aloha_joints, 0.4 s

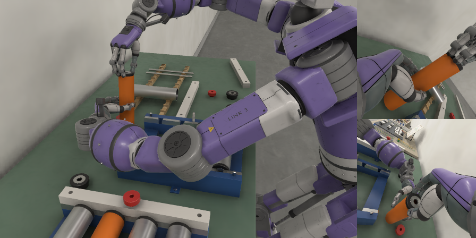R joints 134 39 -104 85 -49 46 140, 580 -49 997, 2 19 -98, 31 93 18, 38, tips 16 20 124, 24 73 126, 6 75 125, -10 43 56. L joints 85 23 -59 54 139 -58 -5, 586 -26 896, -51 -85 -15, -86 50 8, 42, tips 16 -18 124, 21 -74 125, 4 -75 125, -12 -75 121. Torso joints 372. Base. Camera 243 773 1345, 18 -84 -51, -98 -21 1
[1.483, 0.397, -1.030, 0.945, 2.419, -1.012, -0.082, 0.43, 0.016, -0.018, 0.124, 0.021, -0.074, 0.125, 0.004, -0.075, 0.125, -0.012, -0.075, 0.121, 2.331, 0.682, -1.810, 1.483, -0.857, 0.806, 2.441, 0.40, 0.016, 0.020, 0.124, 0.024, 0.073, 0.126, 0.006, 0.075, 0.125, -0.010, 0.043, 0.056, 0.372, 0.000, 0.000, 0.000]

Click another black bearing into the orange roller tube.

[1.482, 0.398, -1.032, 0.941, 2.417, -1.013, -0.081, 0.28, 0.017, -0.041, 0.119, 0.021, -0.061, 0.122, 0.004, -0.068, 0.123, -0.013, -0.072, 0.121, 2.326, 0.683, -1.811, 1.485, -0.860, 0.801, 2.439, 0.25, 0.017, 0.032, 0.122, 0.023, 0.067, 0.125, 0.006, 0.069, 0.124, -0.010, 0.043, 0.056, 0.372, 0.000, 0.000, 0.000]
